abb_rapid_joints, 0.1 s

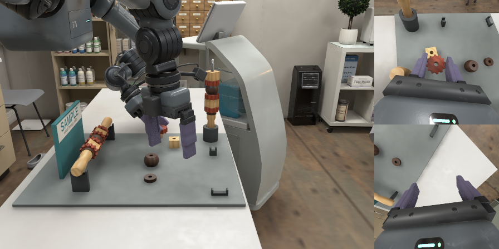R joints -32 111 17 130 -62 -1 -86, 358 -387 185, 9 0 -100, 71 -70 6, 94. L joints 48 22 -99 126 -52 -91 -43, 310 -20 83, 68 -23 -70, -31 -95 0, 46. Torso joints 478. Camera 384 -1022 476, 1 93 -36, 100 -1 0
T_ROB_R: MoveAbsJ [-32.2,111.3,16.7,129.6,-61.9,-0.7,-86.1], vmax, fine, tool0;
T_ROB_R: g_MoveTo 94.0;
T_ROB_L: MoveAbsJ [48.4,22.0,-98.9,126.1,-51.7,-91.2,-42.9], vmax, fine, tool0;
T_ROB_L: g_MoveTo 45.5;
Set_torso [477.9];

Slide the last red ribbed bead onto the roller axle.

T_ROB_R: MoveAbsJ [-32.2,111.4,16.8,129.6,-61.9,-0.7,-86.1], vmax, fine, tool0;
T_ROB_L: MoveAbsJ [52.5,26.3,-91.6,129.5,-55.3,-79.8,-49.6], vmax, fine, tool0;
T_ROB_L: g_MoveTo 35.6;
